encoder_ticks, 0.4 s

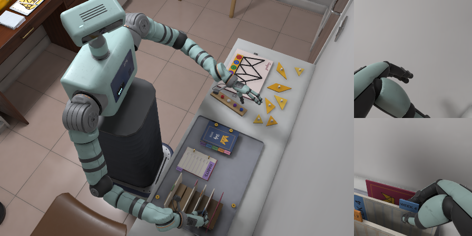R joints 14 30 5 80 79 -58 23, 530 -330 120, 18 62 -77, 98 -20 7, 0, tips 13 34 105, 21 45 106, 5 46 105. L joints 25 40 -29 97 11 -29 51, 593 198 227, 63 -20 -75, -72 22 -66, 81, tips 13 10 103, 18 -89 104, 3 -90 105. Torso joints 350. Base. Camera 547 -639 1438, -18 46 -87, 94 33 -2
2207,2390,2102,2955,2945,1388,2308,0,13,34,105,21,45,106,5,46,105,2337,2500,1718,3150,2171,1717,2627,81,13,10,103,18,-89,104,3,-90,105,350,0,0,2048

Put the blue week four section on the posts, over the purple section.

2206,2409,2100,3000,2938,1362,2368,0,18,69,82,16,26,96,4,30,95,2336,2500,1719,3150,2171,1717,2627,81,13,10,103,18,-89,104,3,-90,105,351,0,0,2048
